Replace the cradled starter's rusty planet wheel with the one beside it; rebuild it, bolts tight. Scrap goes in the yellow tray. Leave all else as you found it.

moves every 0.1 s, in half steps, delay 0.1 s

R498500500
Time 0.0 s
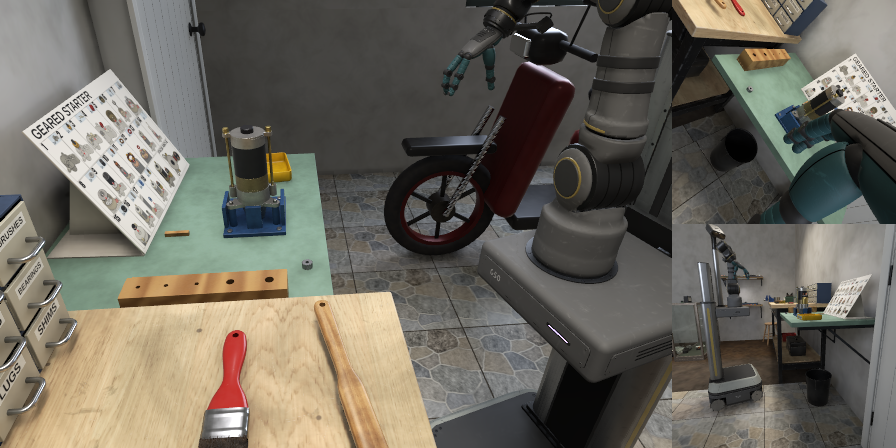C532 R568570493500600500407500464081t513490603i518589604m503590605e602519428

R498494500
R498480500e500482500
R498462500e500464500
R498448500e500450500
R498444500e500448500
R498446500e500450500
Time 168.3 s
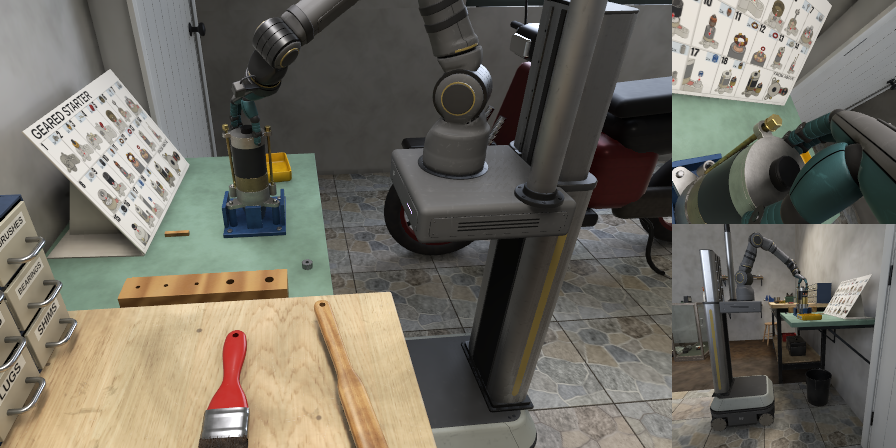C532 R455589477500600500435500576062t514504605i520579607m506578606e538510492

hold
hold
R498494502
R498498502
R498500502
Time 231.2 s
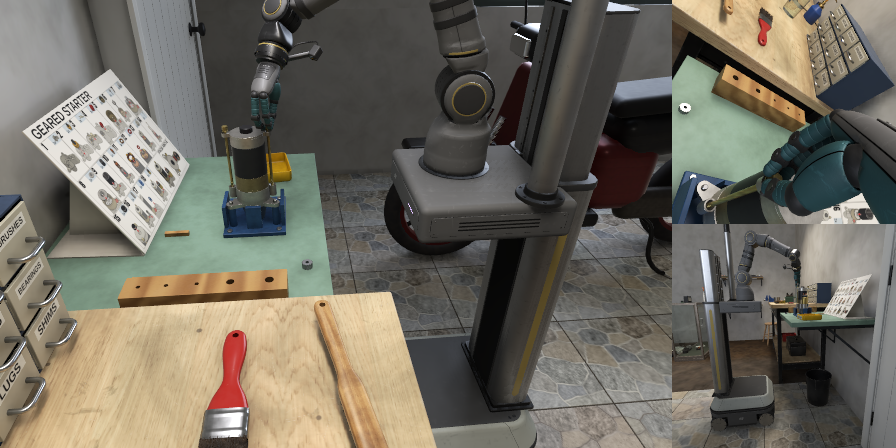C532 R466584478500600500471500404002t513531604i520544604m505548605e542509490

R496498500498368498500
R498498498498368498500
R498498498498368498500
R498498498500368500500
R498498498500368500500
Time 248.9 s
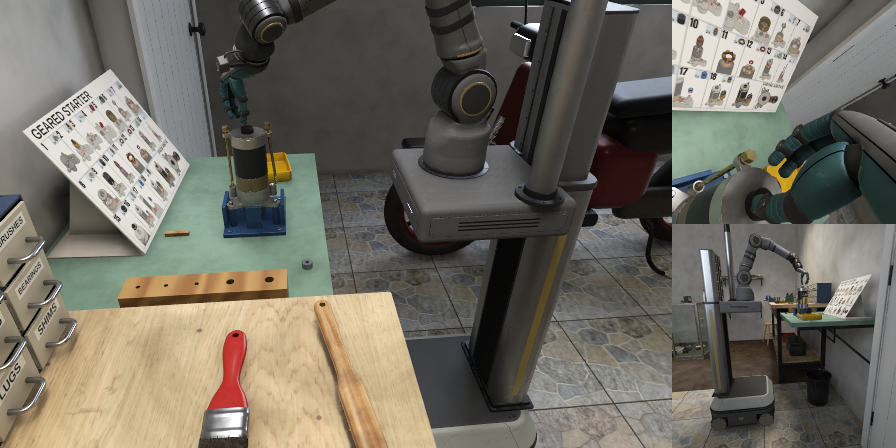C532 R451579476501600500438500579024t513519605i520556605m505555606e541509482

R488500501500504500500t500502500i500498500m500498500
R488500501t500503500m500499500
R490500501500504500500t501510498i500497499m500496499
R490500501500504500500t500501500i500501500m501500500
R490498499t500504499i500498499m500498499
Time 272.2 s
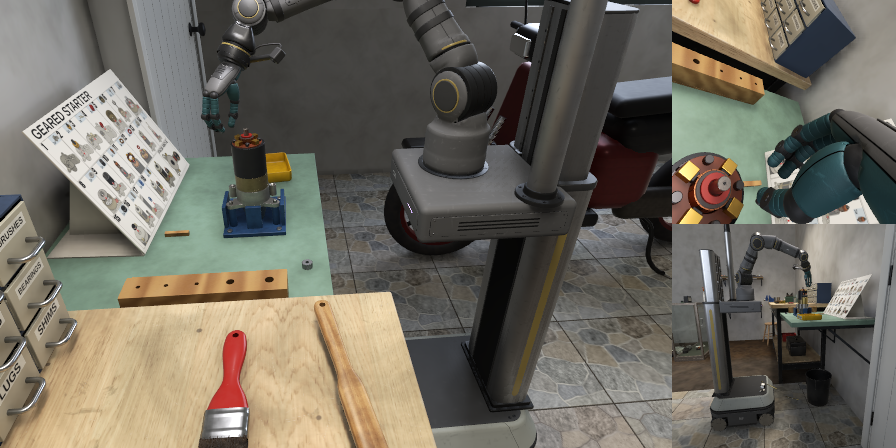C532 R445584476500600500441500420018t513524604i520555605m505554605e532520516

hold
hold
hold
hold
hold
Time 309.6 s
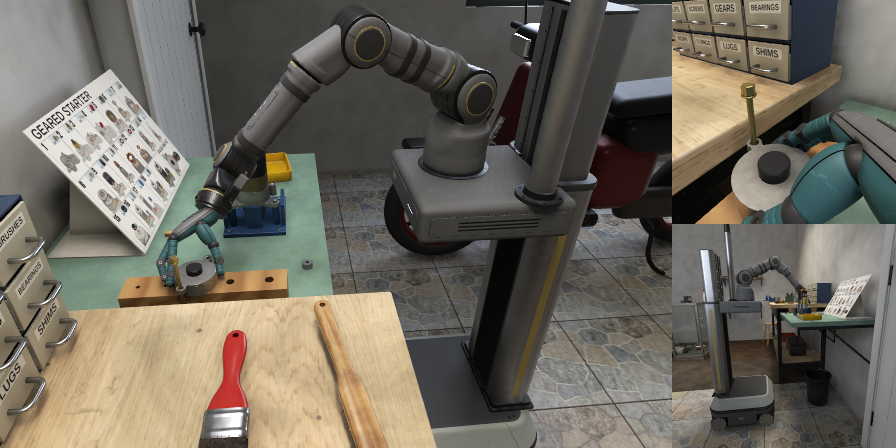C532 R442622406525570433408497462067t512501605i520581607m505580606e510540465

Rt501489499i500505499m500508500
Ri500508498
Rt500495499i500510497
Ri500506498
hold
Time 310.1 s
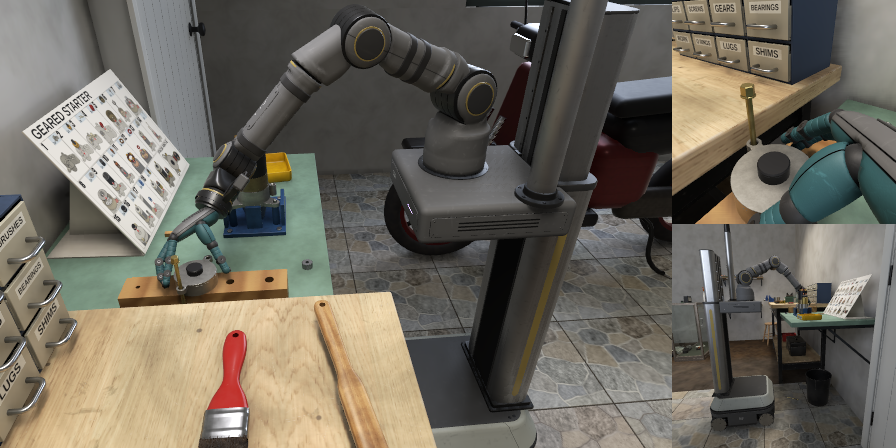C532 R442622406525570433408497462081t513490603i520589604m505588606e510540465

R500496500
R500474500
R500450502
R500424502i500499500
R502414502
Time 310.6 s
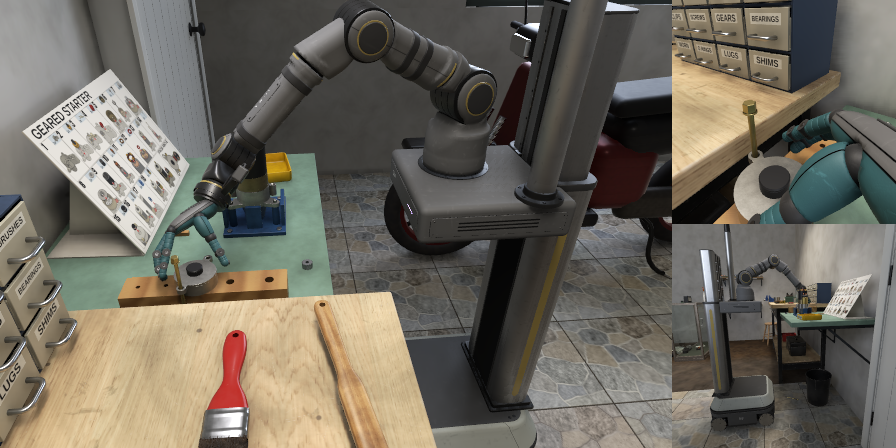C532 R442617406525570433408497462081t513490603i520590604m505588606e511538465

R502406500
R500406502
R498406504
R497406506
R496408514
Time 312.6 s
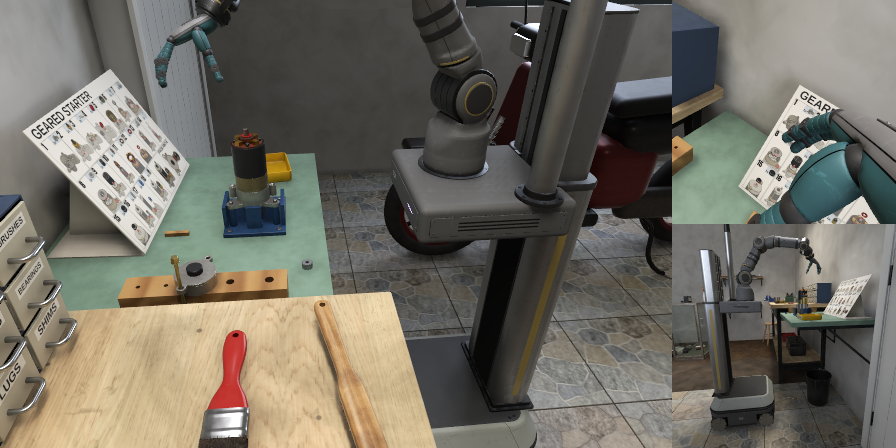C532 R434559470509591460402501481081t513490603i520589604m505588606e532514481

R515512625514516500500
R515514627514516502500
R515514625514516502500
R515514625514516502500
R517514623514516502500
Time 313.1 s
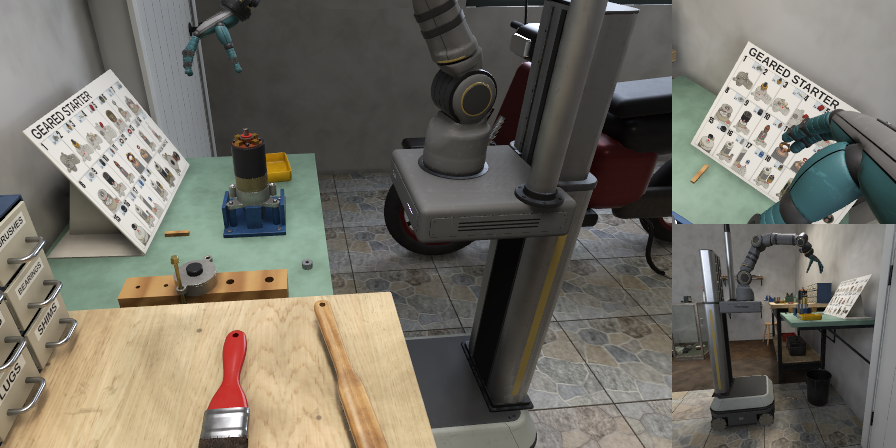C532 R438562499503595469400502494081t513490603i520589604m505588606e533512486

R521516623514516502500
R529520622514516500500
R536522619514516500500
R544524614514516500500
R551526611512516499500
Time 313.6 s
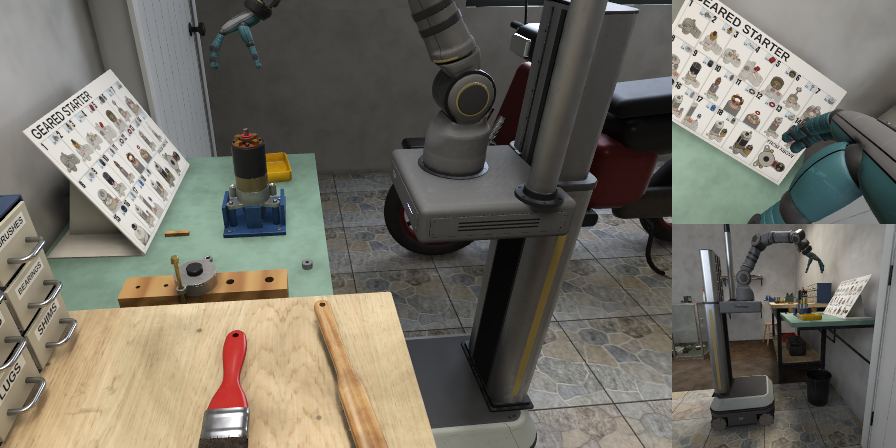C532 R444566527500598479400501507081t513490603i520589604m505588606e532513490

R562530606510516499500
R566534601508514499500
R575536594508512499500
R580538588508512499500
R585540583508514497500
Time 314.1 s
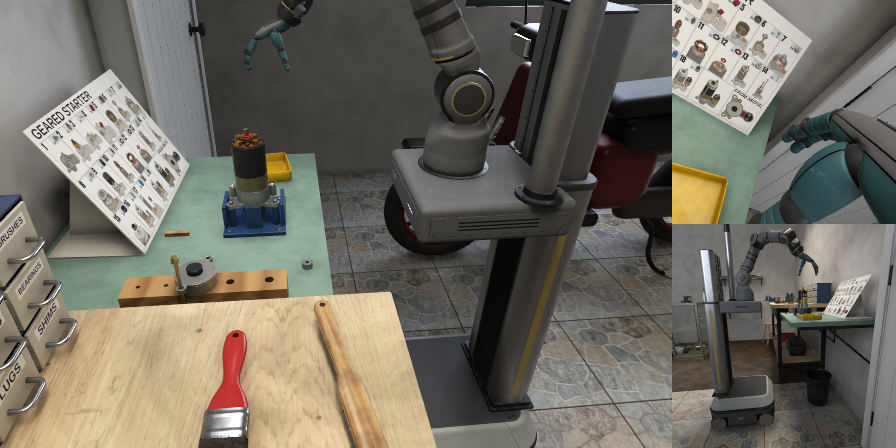C532 R459574551498599487402500518081t513490603i520589604m505588606e534512495

R587542581508514497500
R589542579506512497500
R589542579506512497500
R589540579506512497500
R589542579508514497500
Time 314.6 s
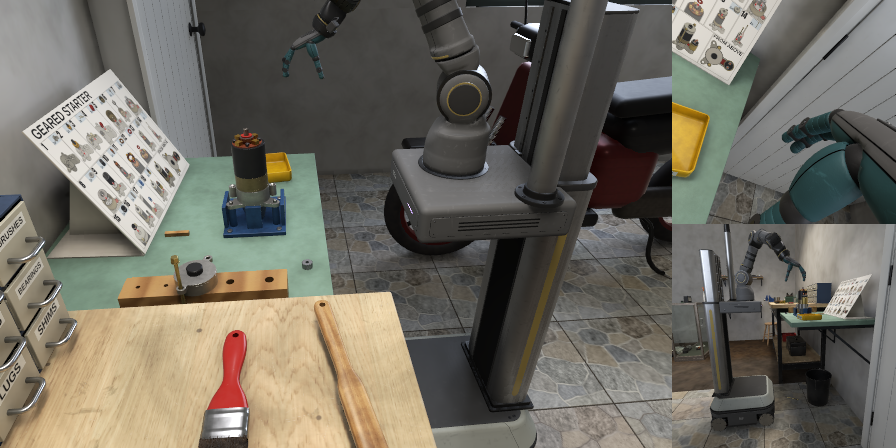C532 R480583569499600492404501528081t513490603i520589604m505588606e536512500

R589542577508514499500
R588546575508514499500
R586554569506512497500e496516546
R585566561506512497500
R583580546504510498500
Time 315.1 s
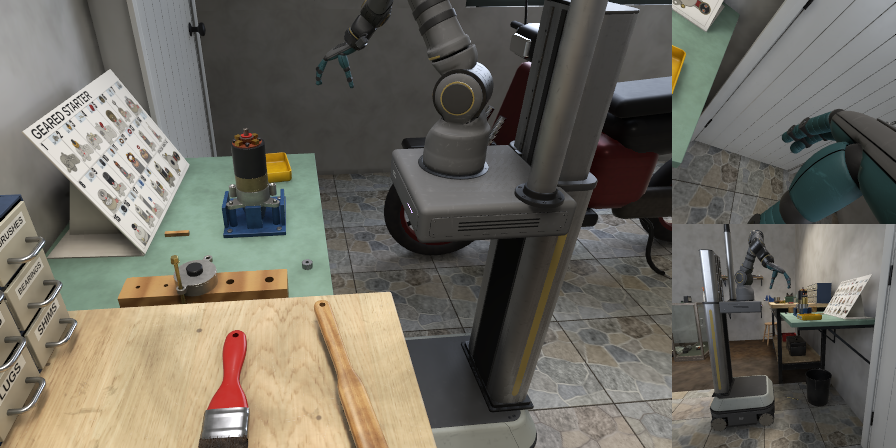C532 R500595587500600498407501538081t513490603i520589604m505588606e535515509

R578590534504508498500
R566594518502506500500
R556592507502506500500
R542578499
R531560498
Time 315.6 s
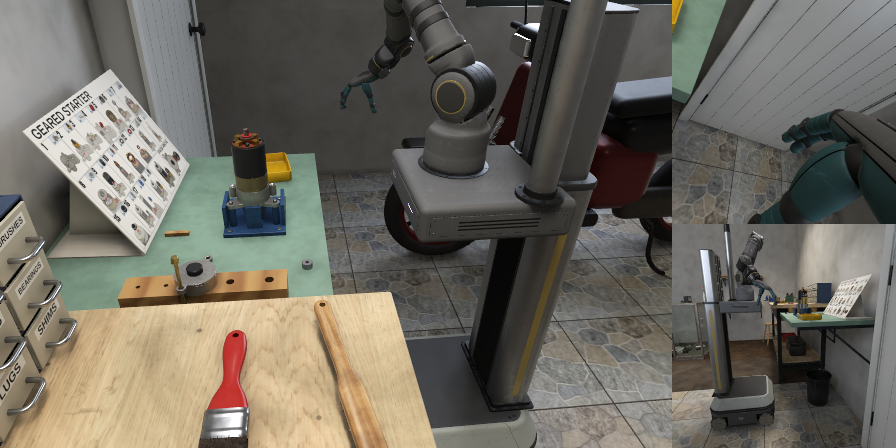C532 R517615593500600500410500543081t513490603i520589604m505588606e534521520

R516534498
hold
hold
hold
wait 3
R498500498
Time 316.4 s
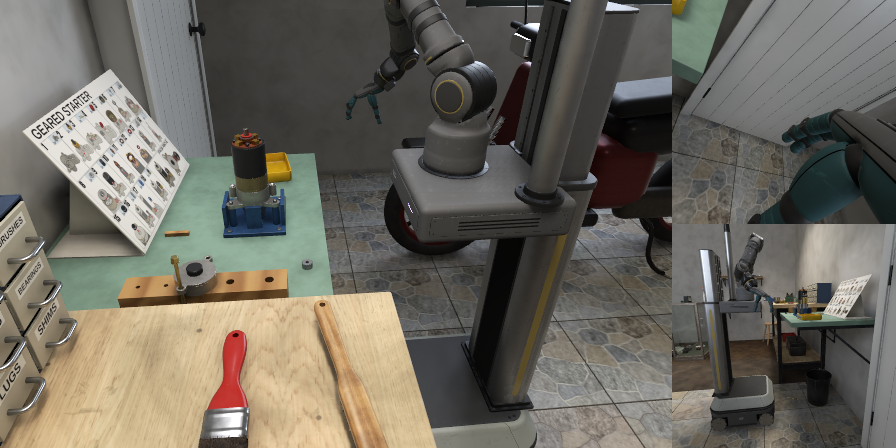C532 R520621592500600500410500544081t513490603i520589604m505588606e534524524

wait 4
R498504500
R498512500e500512500
R498520500e500522498
R500528500e500532498
R500534498e500536498
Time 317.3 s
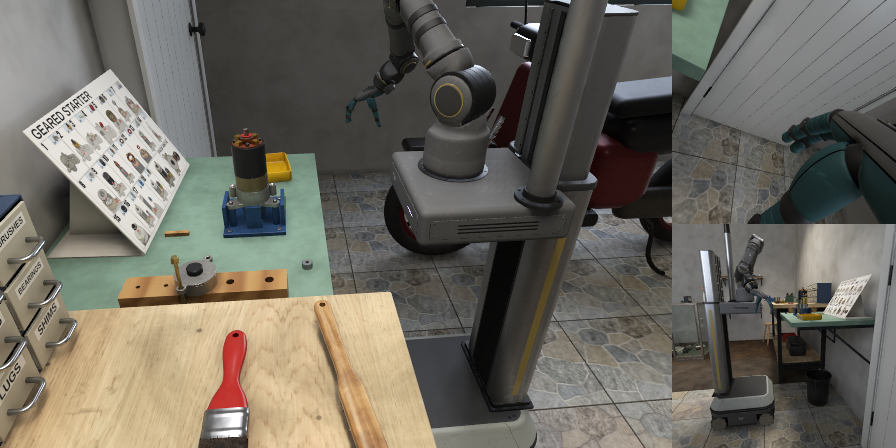C532 R520624592500600500410500544081t513490603i520589604m505588606e534526524

R500542500e500542500
R498550500e500548502
R498556500e498552504
R498556500e498552504
R498554500e498550502
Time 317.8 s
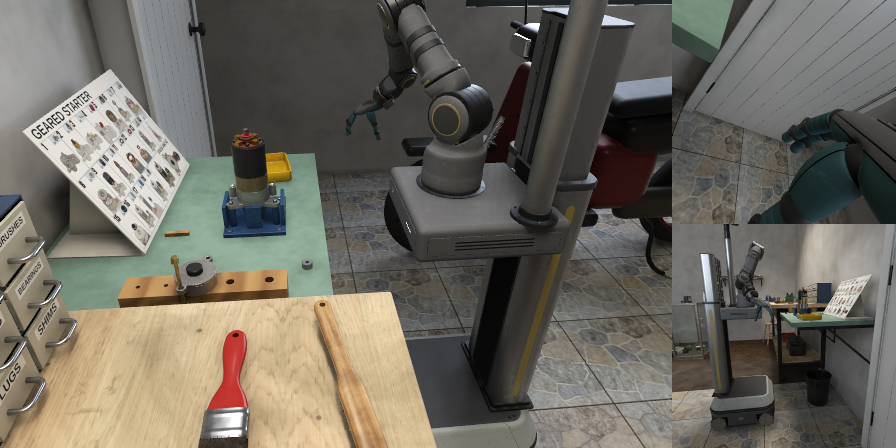C532 R520635592500600500410500544081t513490603i520589604m505588606e533536525

R500548500e500548500
R500546498e500548498
R500548498e500550500
R498548500e500548498
R498548500e500548500
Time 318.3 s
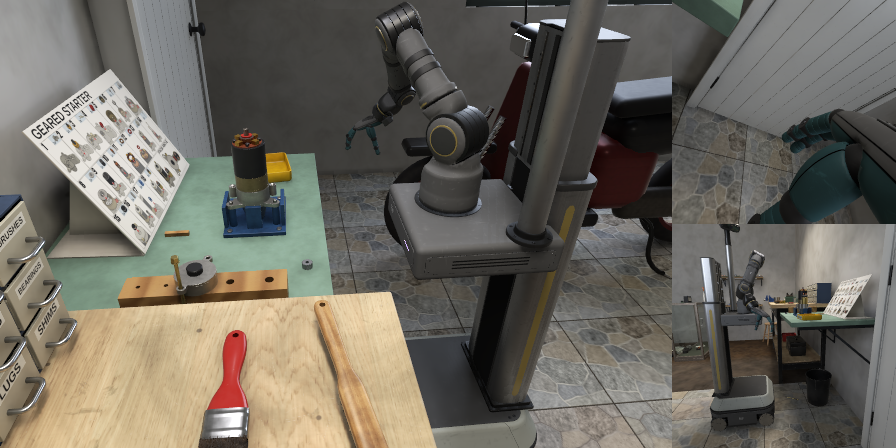C532 R520647592500600500410500544081t513490603i520589604m505588606e533548525

R498548500e500548500
R498548500e500548500
R500546500e500548500
R500548500e500548500
R500548500e500548500
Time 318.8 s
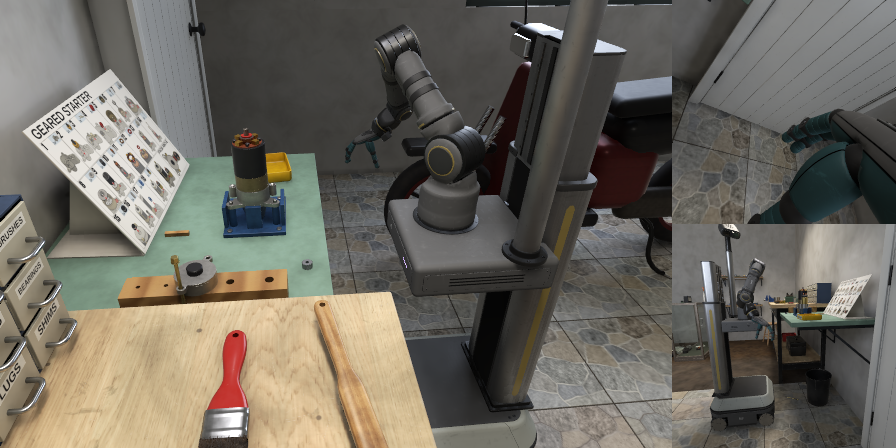C532 R520658592500600500410500544081t513490603i520589604m505588606e533559525

R498548500e500548500
R498546500e500546498
R498546498e500546498
R500546498e500546498
R500546500e500548498
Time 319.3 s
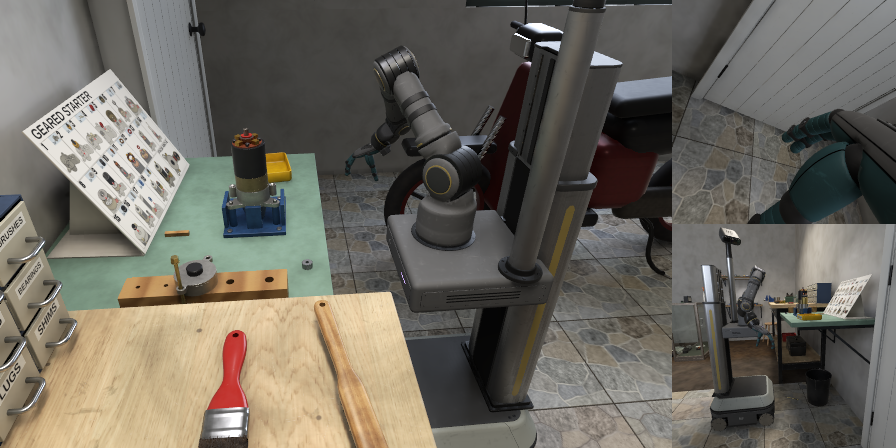C532 R520669592500600500410500544081t513490603i520589604m505588606e533570525

R500550500e500550500
R498550500e500550500
R498550500e500550500
R498548500e500550500
R500550500e500550500
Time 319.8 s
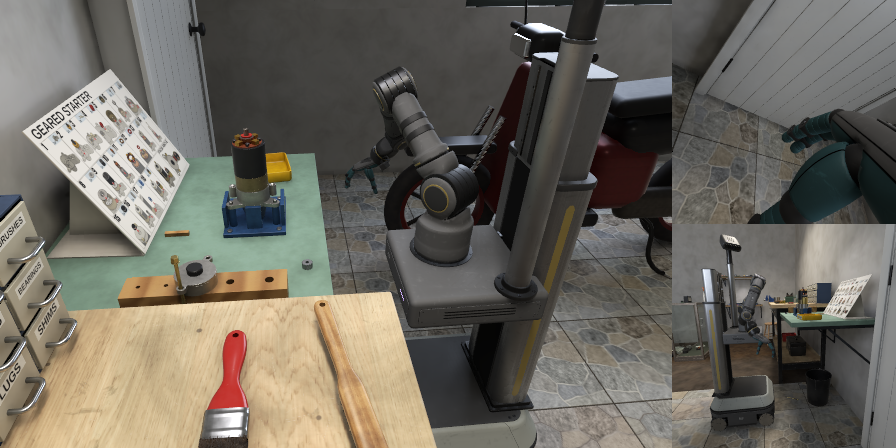C532 R520680592500600500410500544081t513490603i520589604m505588606e533581525

R500548500e500548500
R500546500e500548500
R498546500e500548500
R498548500e500548500
R498548500e500548500
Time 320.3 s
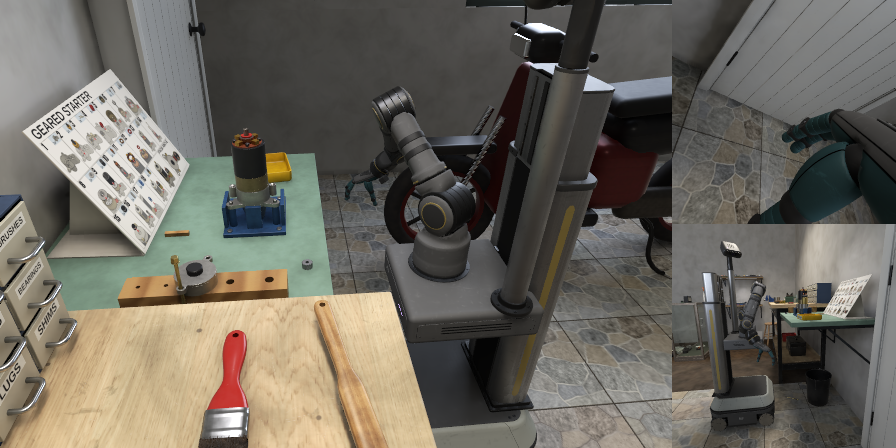C532 R520691592500600500410500544081t513490603i520589604m505588606e533592525

R500546500e500548498
R500548498e500550498
R500550498e500550498
R500550500e500550500
R500550500e500550502
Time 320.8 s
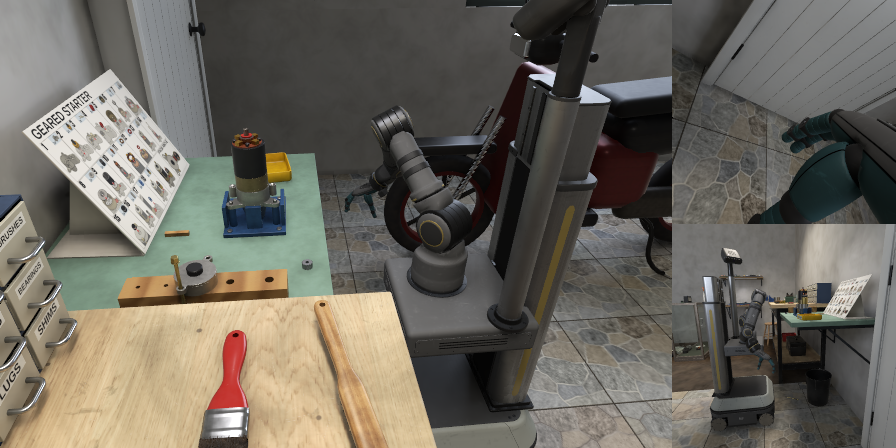C532 R520703592500600500410500544081t513490603i520589604m505588606e533604525

R498548500e500548500
R498548500e500548500
R498546500e500548500
R500546500e500546498
R500542500e500544496
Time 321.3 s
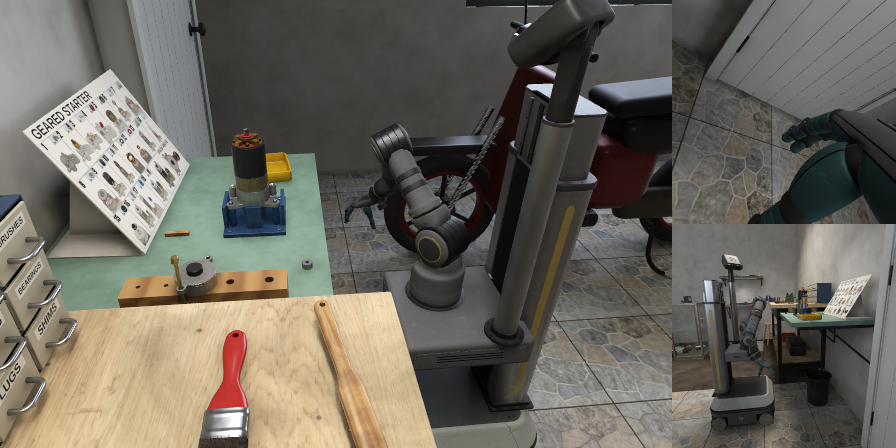C532 R520714592500600500410500544081t513490603i520589604m505588606e533615525

R500536500e503542494
R500526500e503532494
R500518500e500522496
R500510500e500512500
hold
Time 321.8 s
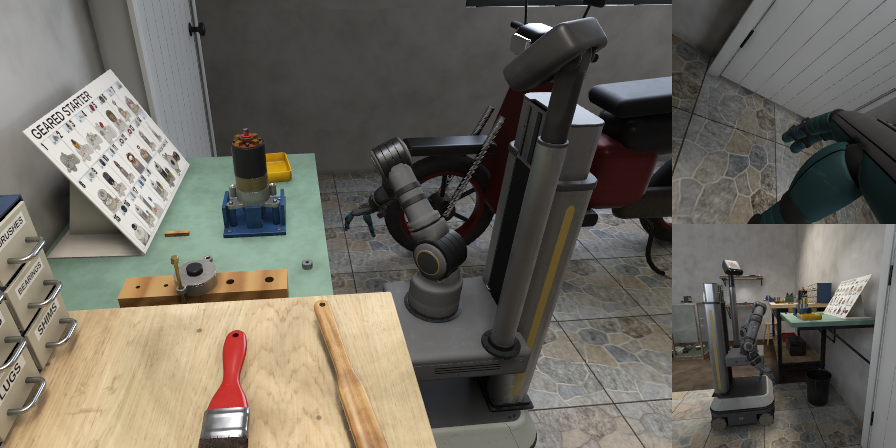C532 R520720592500600500410500544081t513490603i520589604m505588606e534624524

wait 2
R498504500
R498512500e500510500
R500524500e500524500
R500540500e500540500
R500552500e498550502
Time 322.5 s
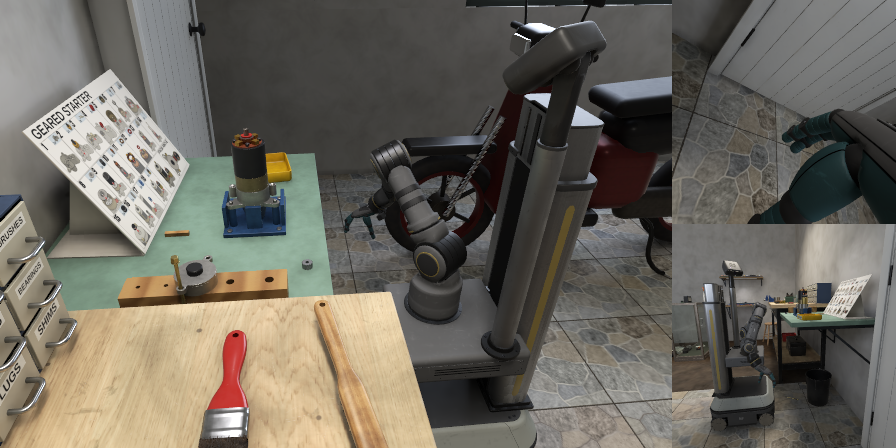C532 R520723592500600500410500544081t513490603i520589604m505588606e534626524

R498560500e498554504
R500558500e498554504
R500554498e500550502
R500546498e500548498
R498548500e500548500
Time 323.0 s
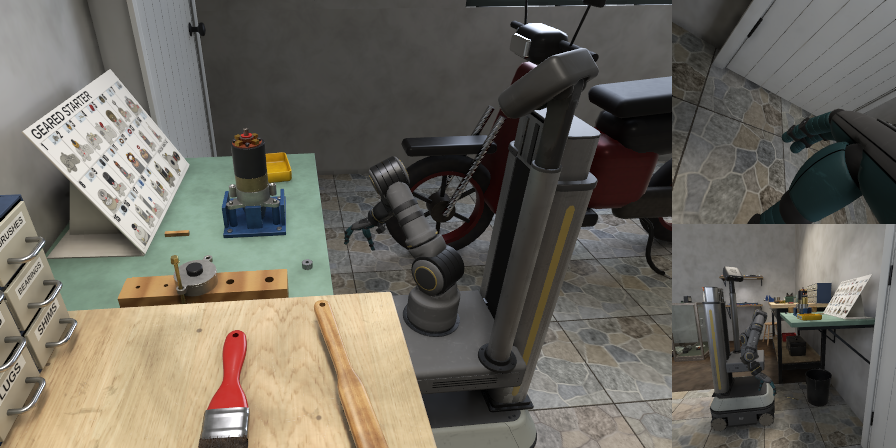C532 R520736592500600500410500544081t513490603i520589604m505588606e533638525

R498546500e500548500
R500548500e500548500
R500550500e500550500
R500550500e500550500
R498550500e500550500
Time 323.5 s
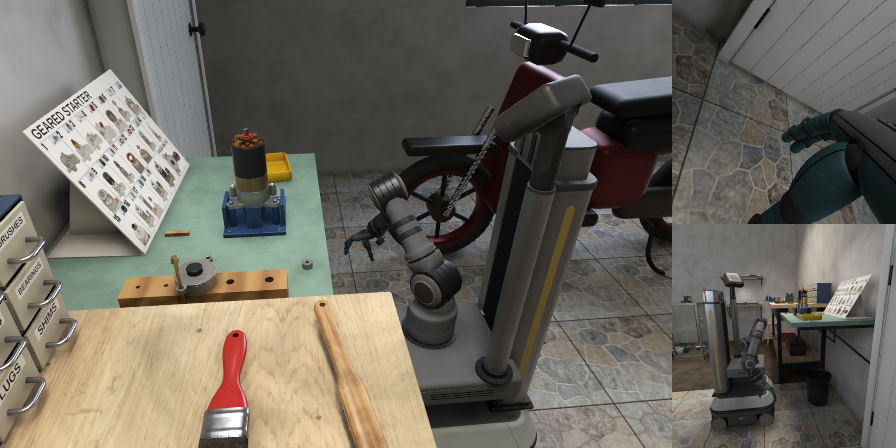C532 R520747592500600500410500544081t513490603i520589604m505588606e533649525

R498546500e500548498
R500546500e500548498
R500542500e502546496
R500532500e503538494
hold
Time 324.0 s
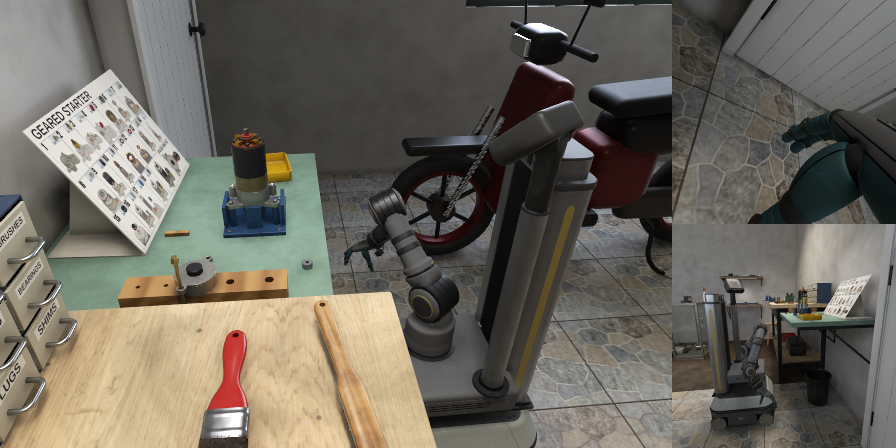C532 R520758592500600500410500544081t513490603i520589604m505588606e533660525

hold
hold
hold
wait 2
Ri499500500m500496500
Ri497500500m499478496
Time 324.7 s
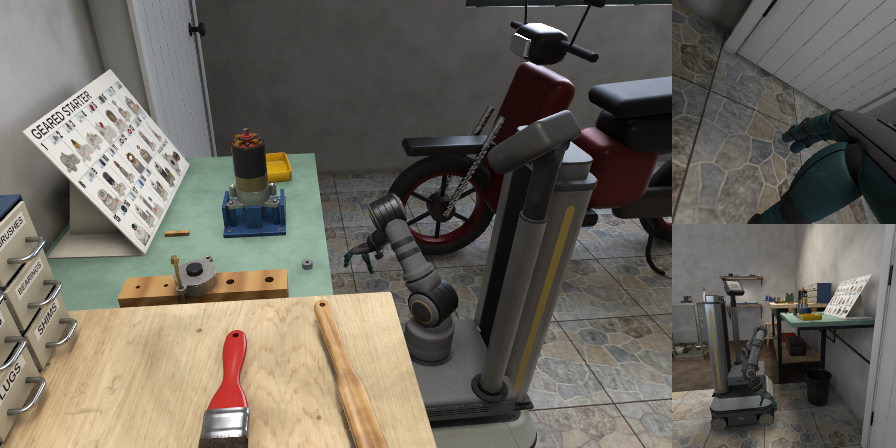C532 R520760592500600500410500544081t513490603i520589604m505588606e534663524

Ri494500500m499457481
Rt500499500i494500500m500456465
Rm501470461
hold
Ri499500500
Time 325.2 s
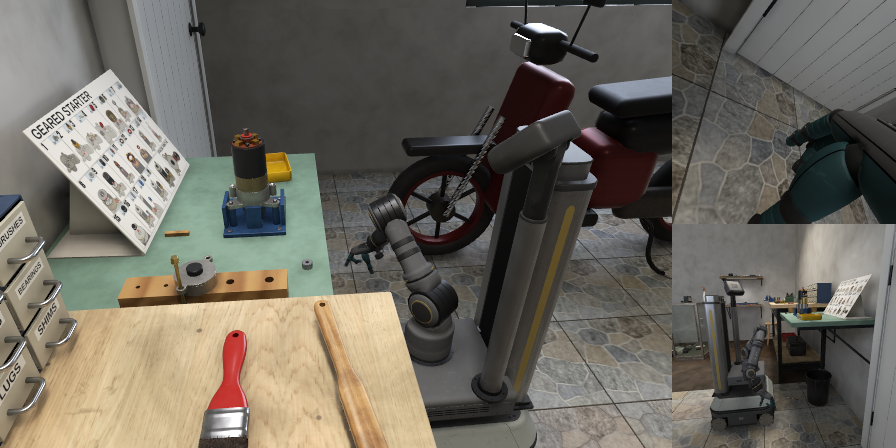C532 R520760592500600500410500544062t513489603i514589604m505538570e534663524

Rm500499496
R498502498t500506501i500498500
R486508484500494500500t500512501i500493501
R468514468500488500500t500516501i500489501
R446524447502480498500t500513500i500486501
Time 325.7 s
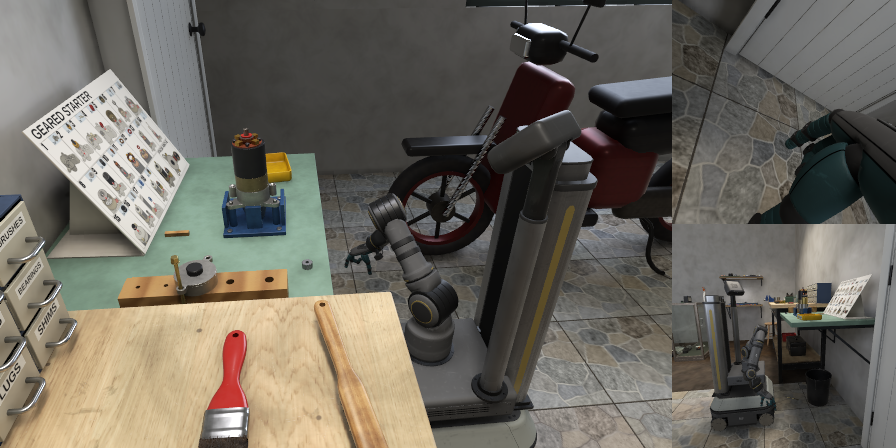C532 R518761591500600500409500542051t513497604i513584605m505537562e533663524

R430532431502472498500t500512500i500486500
R421538420504468498500t500513500i500487500
R416540415504466500500t500516500i500488500
R414540415504466500500t500512500i500488500
R414542413502464500500t500501500i500497500
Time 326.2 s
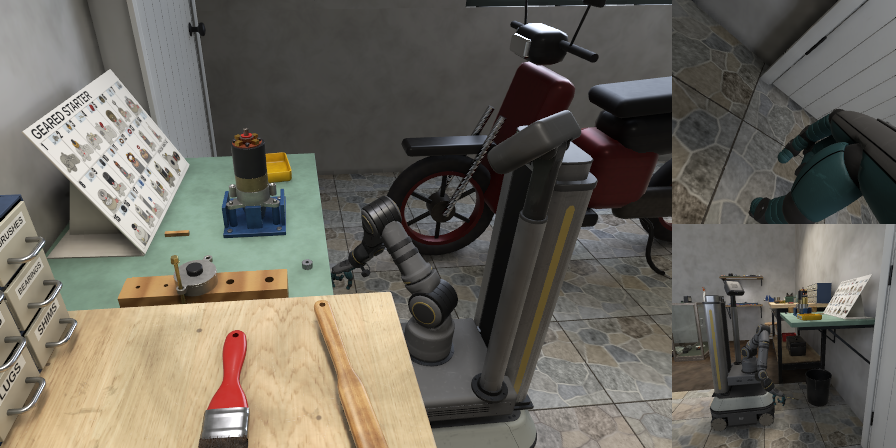C532 R502768574500600503402500520021t513517605i513564605m505537562e529663520

R416542411502464500500t500508498i500490498m500500498
R418542409504464500500t500501500i500497500m500499500
R425544406504464500500t500504499i500495499m500499500
R431546401504464498500t501512497i502488497m500500498
R442548396504464500500t500499500i500501500m500501501
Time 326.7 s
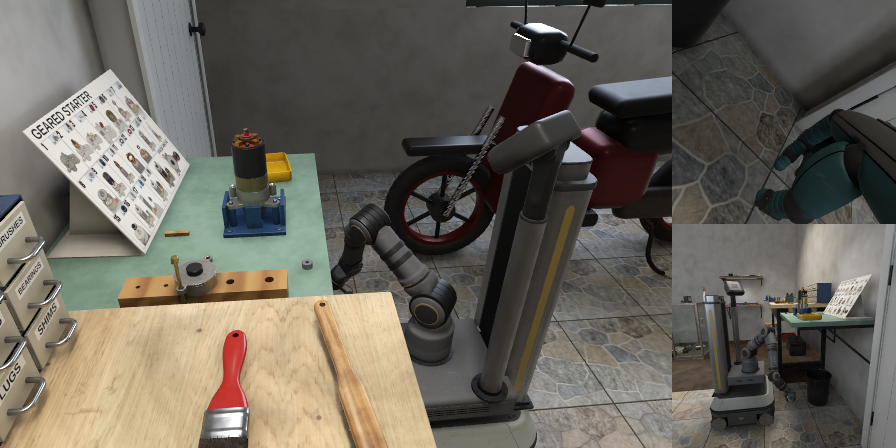C532 R483778554499600506400500492011t513523604i513556605m505536562e522666515

R451550393504464500500t500507499i500494499m500501499
R463550389502464502500t499494502i498506502m500500502
R472550386502464502500
R482552385502464502500
R486552383504464502500
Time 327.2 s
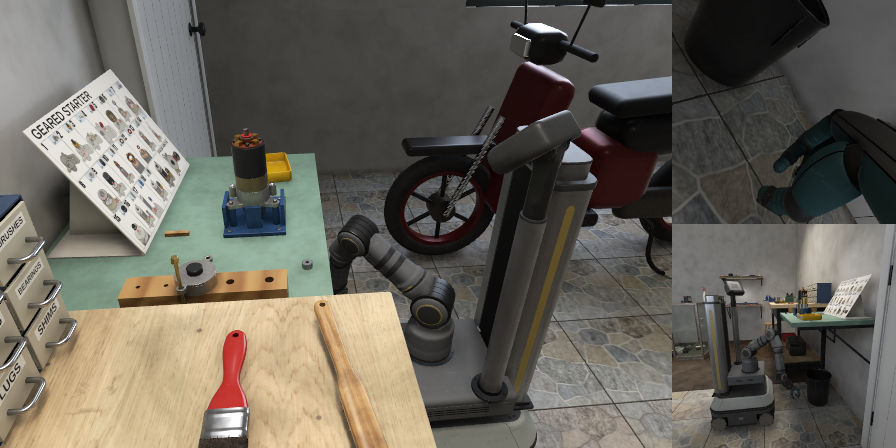C532 R473790529497600508407500464009t513524604i513555605m505536562e514671510

R490552384503464504500
R492552382503464504500i500501500
R494554382502466502500e466542451
R492554382502466502500
R492554382502466502500
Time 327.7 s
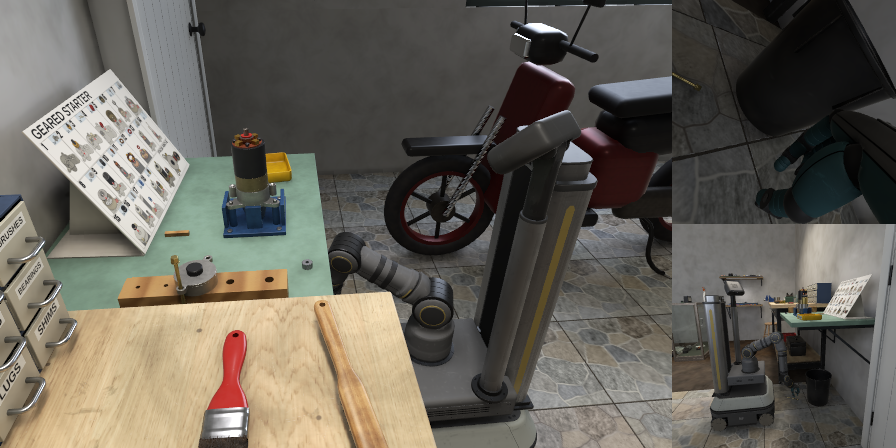C532 R470802502492599509421499439011t512522605i513556605m505536563e506679501

R492552384504466502500
R494552386504466502500
R491552390504466502500
R490550402502470502500
R488548416502474502500
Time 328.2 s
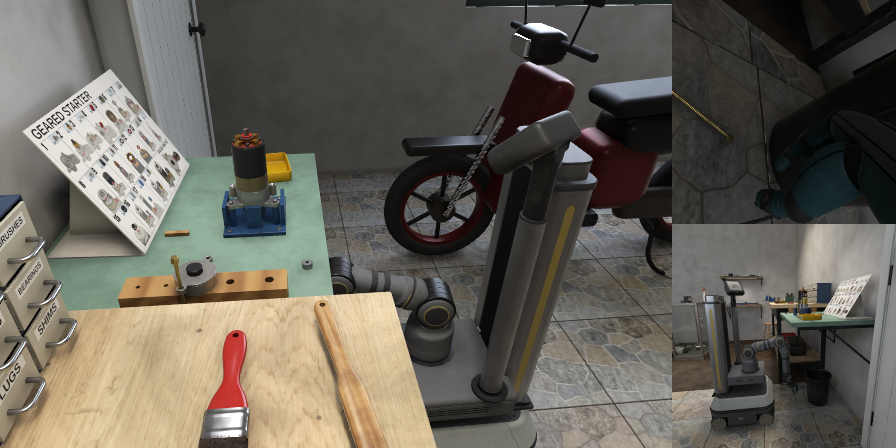C532 R468815476488599509440500420011t512522605i513557605m505536563e500690489

R487546428500478502500
R485546438500480502500
R486542446500482502500
R487538454502484502500
R491524471
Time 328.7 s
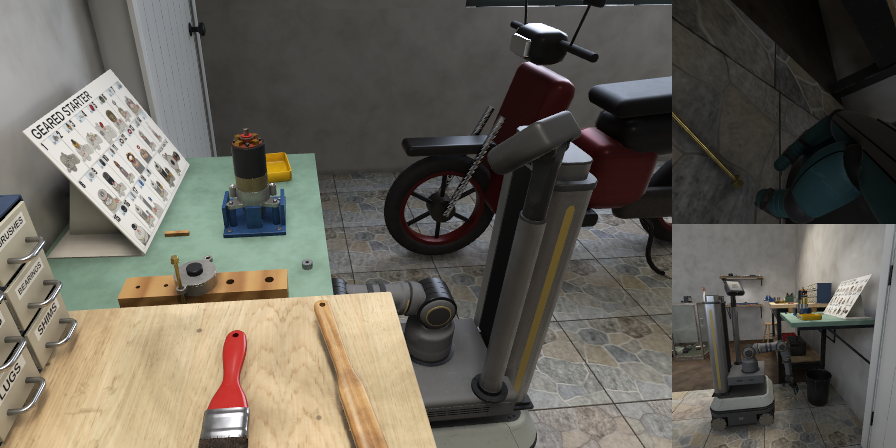C532 R465825460486599507454500411011t512522605i513557605m505536563e498701482

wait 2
R500500500
hold
R500502500
R496516502
R492536503498502500500
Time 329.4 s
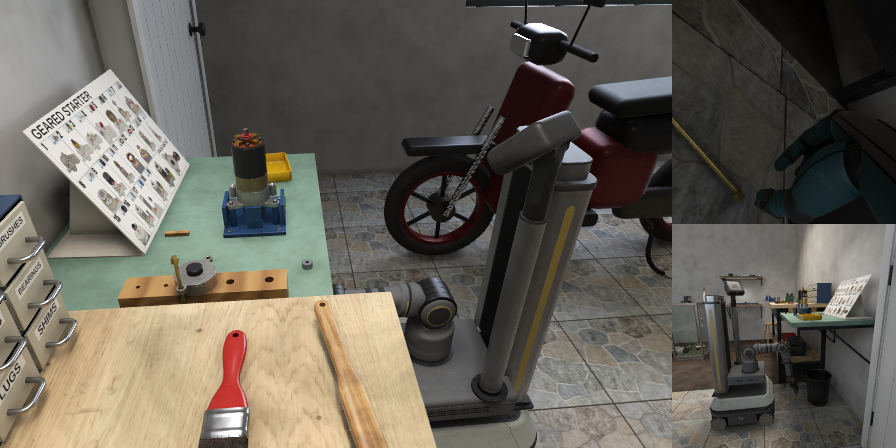C532 R464828457485599508457500410011t512522605i513557605m505536563e498705480

R490548503498504500500
R490550503500504500500
R490540503
R494530501
R496522502
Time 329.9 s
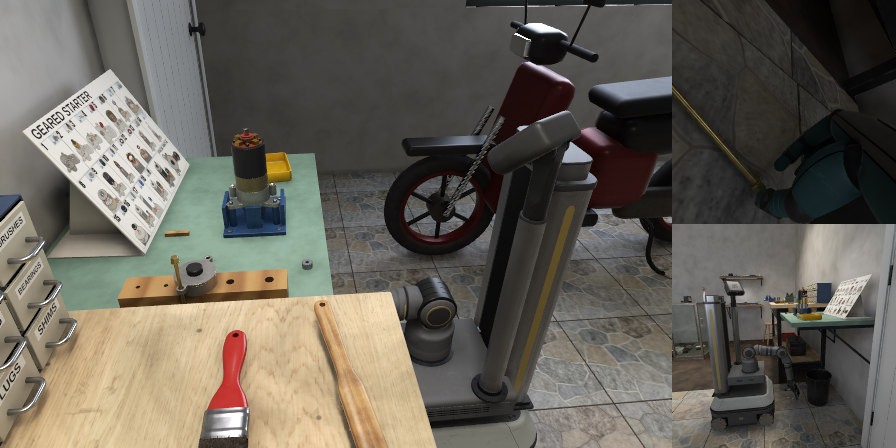C532 R462838458485599508455500411011t512522605i513557605m505536563e498715481

R496518502
R496518502
R498516502
R500512502
hold
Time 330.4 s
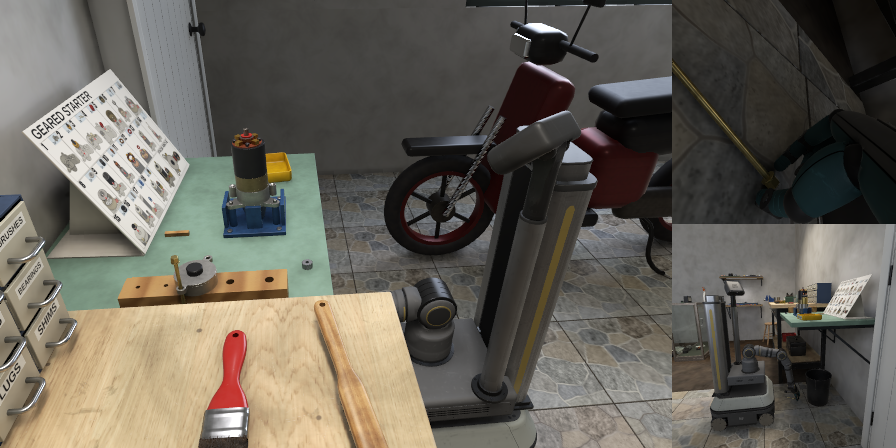C532 R461842458485599508455500411011t512522605i513557605m505536563e499720481

hold
R500504500
R500506500
Rt500499500
Rt500503500i500498500
Rt500505500i500496500
hold
Rt500506500i501495500
Rt500506499i501495500
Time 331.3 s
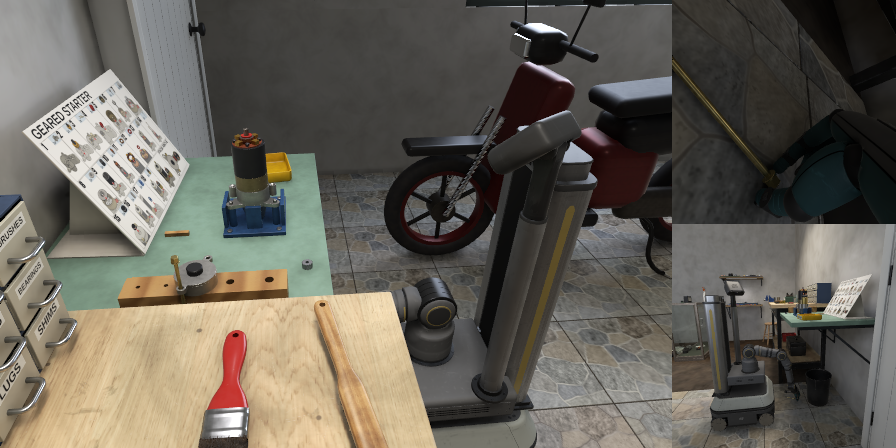C532 R461843458485599508455501411009t513523605i513553605m505536563e499721481

Rt500507499
Rt500507499i500495500
Ri500495500
Rt500507500i500495500
Rt500502499i500498499
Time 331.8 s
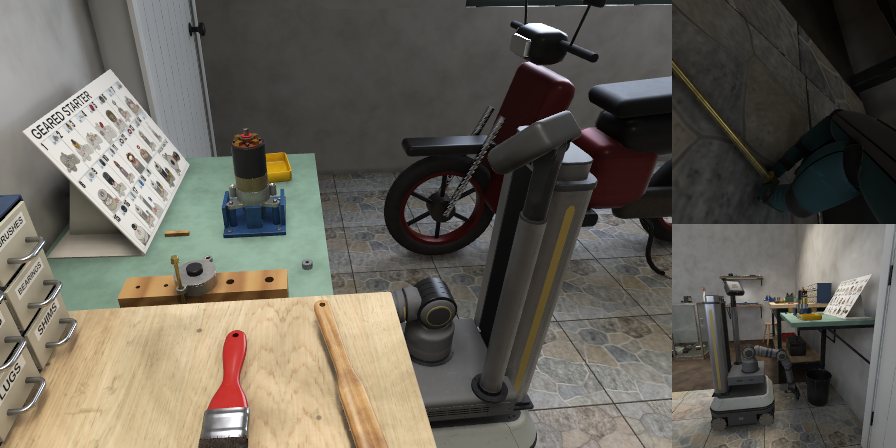C532 R461843458485599508455500411002t512527605i513548606m505536563e499721481

Rt501504499i501497499m500500498
hold
Rt501505499i501495499m500500497
Rt500505499
hold
hold
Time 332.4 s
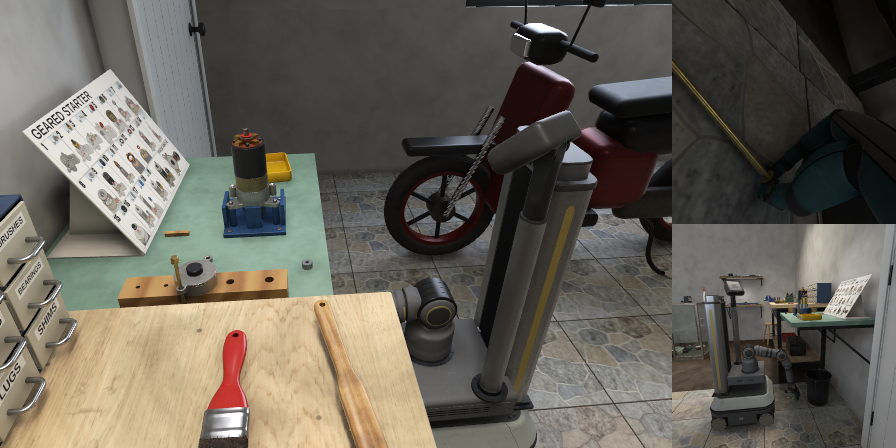C532 R461843458485599507455499411002t513528605i514548606m505537560e499721481

Rm500500499
R502502504t500505499i500495498m500500498
hold
R502500502i501494498
R502496502
R502490500
R500486500
R500482500
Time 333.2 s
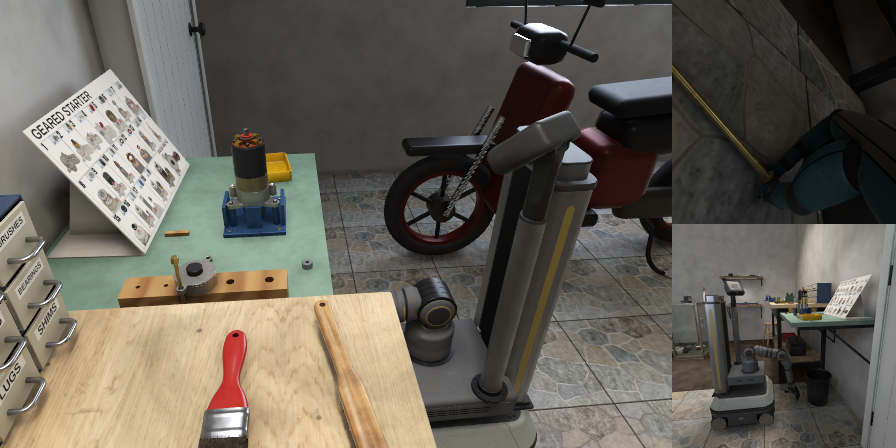C532 R461842458485599508455500411001t512528605i514548606m505537558e499720481

R502480498
R504474498
R506470497
R506466497
R507464495
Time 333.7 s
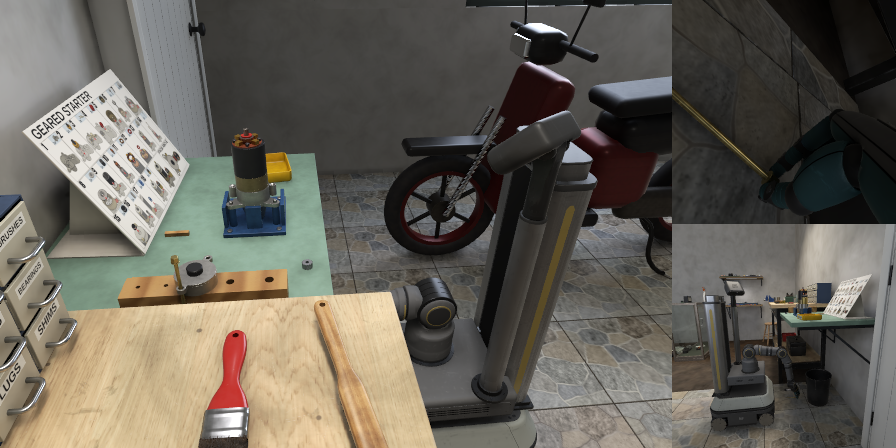C532 R462837458485599508455500411001t512528605i514548606m505537558e498715481

R509464495
R511462493497500496500e500464496
R515458494495500493500
R515458492495500491500
R517462492495500491500
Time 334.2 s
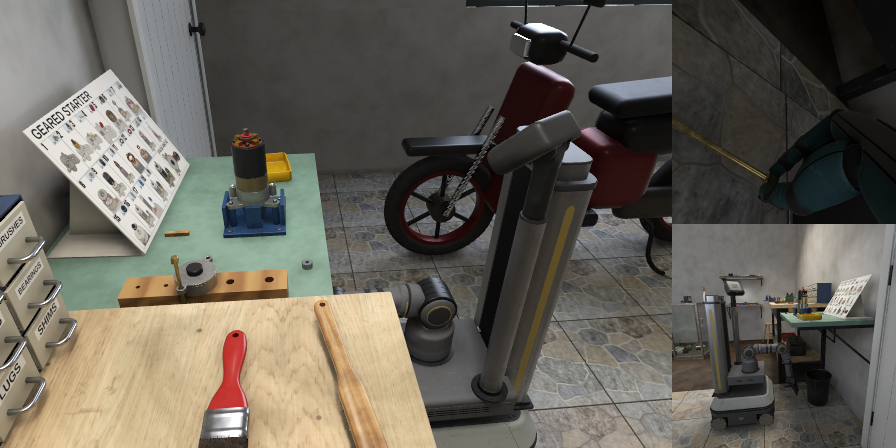C532 R464828457487599506455500411001t512528605i514547606m505537558e498706480

R511474495
R506488499498502496500
hold
R500500500
hold
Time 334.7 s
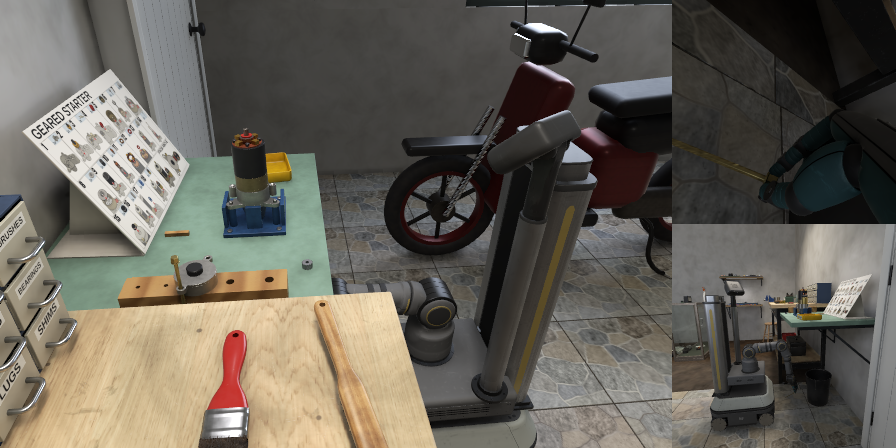C532 R466823456491599504454500411001t512528605i514547606m505537558e498700481

R502498498
R513484494498500498500
R526470487
R534460484498498496500
R539460481497498494500
R543462479497500494500
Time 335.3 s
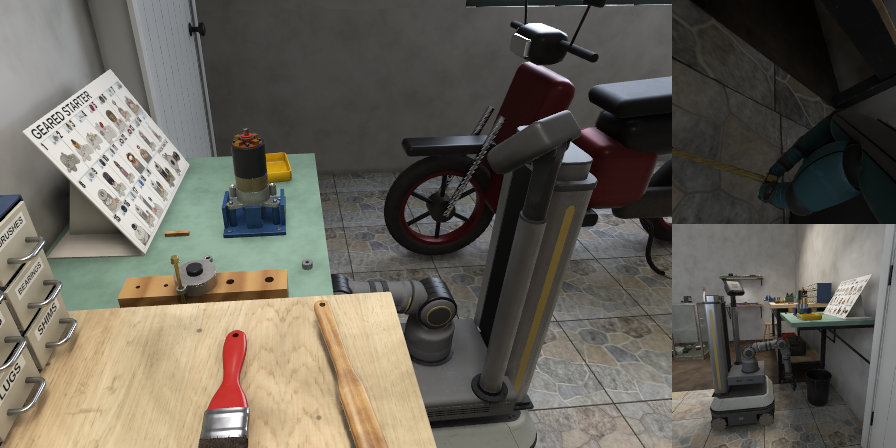C532 R470819454492600504454500411001t512528605i514547606m505537558e499696480

R545466477497500494500
R547470478497500494500
R549474478497500494500
R547478478
R545482477498500496500
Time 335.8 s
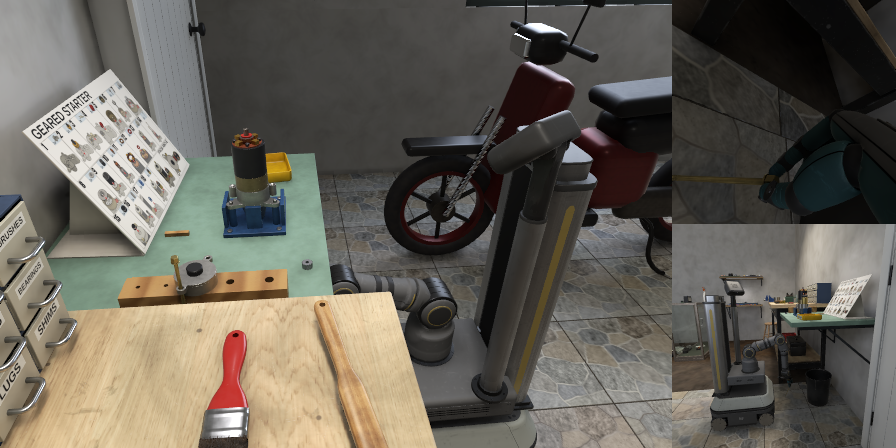C532 R481812449497600501454500411001t512528605i514547606m505537558e502687478

R541484479498500496500
R534484482497500496500
R524480489
R511476495
R502472498
